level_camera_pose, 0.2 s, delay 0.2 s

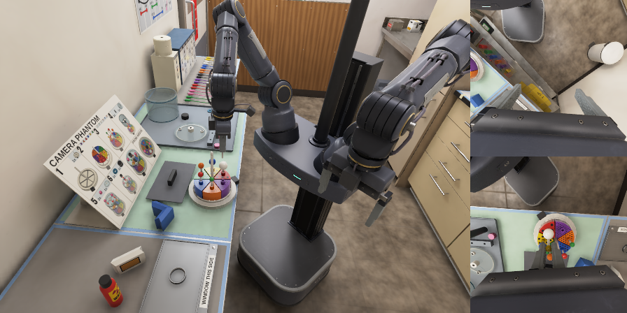R -22 562 737, 0 100 0, 6 0 -100, 11. L 262 450 398, 0 100 0, 64 0 -77, 110. Base. Camera 758, 2 63 77, 100 -4 0
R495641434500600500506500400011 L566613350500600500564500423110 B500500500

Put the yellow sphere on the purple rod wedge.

R496645423500600500514500401000
